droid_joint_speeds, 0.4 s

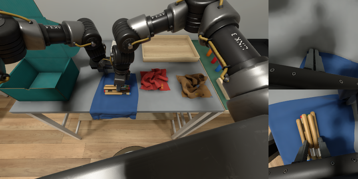R joints 102 10 -108 105 -62 4 109, 485 -23 35, 5 18 -98, 97 -25 0, 29. L joints 100 2 -116 76 -61 4 -26, 624 36 15, 23 -5 -97, -22 -98 0, 2. Torso joints 629. Base. Head -14 55. Camera 120 -17 514, 56 -14 -82, -24 -97 0

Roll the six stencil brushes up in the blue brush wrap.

[-0.01, 0.00, -0.01, 0.00, 0.01, -0.01, -0.01, 0.75, 0.00, 0.00, 0.00, 0.00, 0.00, 0.00, 0.00, 0.96, 0.000, 0.000, 0.000, 0.000, 0.00, 0.00]
